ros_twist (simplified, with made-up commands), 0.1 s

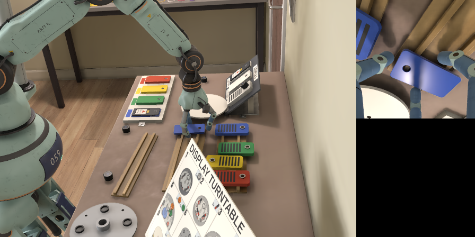R 505 191 27, 0 0 -100, -100 -4 0, 71, tips 0 -43 147, 38 22 147, -38 21 147. Base. Camera 659 -982 803, -15 84 -53, 99 12 -10

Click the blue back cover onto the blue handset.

twist: {linear: {x: 0.000, y: 0.000, z: 0.000}, angular: {x: 0.00, y: 0.00, z: 0.00}}
gripper: {position: 0.050}
thumb: {thumb_x: 0.000, thumb_y: 0.060, thumb_z: 0.000}
index: {index_x: -0.050, index_y: -0.030, index_z: 0.000}
middle: {middle_x: 0.060, middle_y: -0.030, middle_z: 0.000}
cmd_vel: {linear: {x: 0.000, y: 0.000}, angular: {z: 0.00}}
